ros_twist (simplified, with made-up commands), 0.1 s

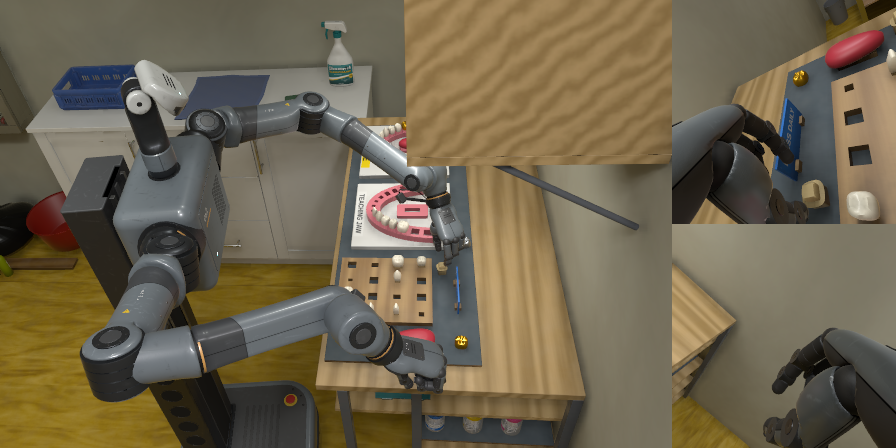R 540 -429 330, 0 -1 -100, 100 -1 0, 13, tips 17 26 123, 25 66 125, 6 44 75, -13 40 67. L 662 100 84, 1 0 -100, -38 92 -1, 24, tips 17 -18 123, 26 -74 125, 6 -44 75, -13 -40 66. Camera 473 -1008 1270, -6 73 -69, 100 -1 -9

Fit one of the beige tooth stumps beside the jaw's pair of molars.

right_twist: {linear: {x: 0.000, y: 0.000, z: 0.000}, angular: {x: 0.00, y: 0.00, z: 0.00}}
right_gripper: {position: 0.013}
right_thumb: {thumb_x: 0.000, thumb_y: 0.000, thumb_z: 0.000}
right_index: {index_x: 0.000, index_y: 0.000, index_z: 0.000}
right_middle: {middle_x: 0.000, middle_y: 0.000, middle_z: 0.000}
right_ring: {ring_x: 0.000, ring_y: 0.000, ring_z: 0.000}
left_twist: {linear: {x: -0.001, y: -0.002, z: -0.088}, angular: {x: 0.00, y: 0.00, z: 0.00}}
left_gripper: {position: 0.017}
left_thumb: {thumb_x: 0.000, thumb_y: 0.000, thumb_z: 0.000}
left_index: {index_x: 0.000, index_y: 0.000, index_z: 0.000}
left_middle: {middle_x: 0.000, middle_y: 0.000, middle_z: 0.000}
left_ring: {ring_x: 0.000, ring_y: 0.000, ring_z: 0.000}
